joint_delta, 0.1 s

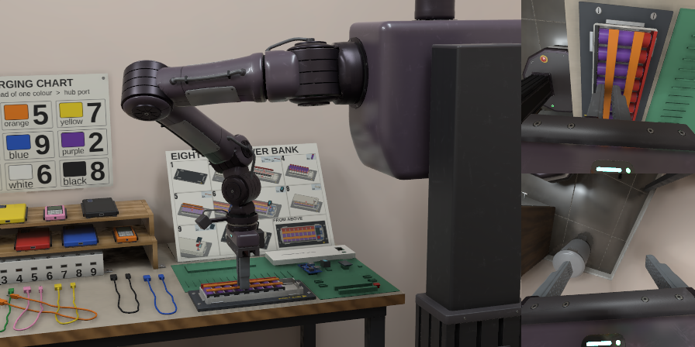R joints 29 5 13 87 -4 -116 54, 558 -333 174, 0 0 -100, 90 44 0, 110. L joints 81 69 -118 117 -58 -19 43, 330 294 38, 0 0 -100, 100 -1 0, 11. Torso joints 798. Base. Camera -1244 680 576, 95 -26 -18, -27 -96 -1

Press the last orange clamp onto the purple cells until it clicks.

R503501498496500500501500 L490492496488513499496489 T499 B500500500
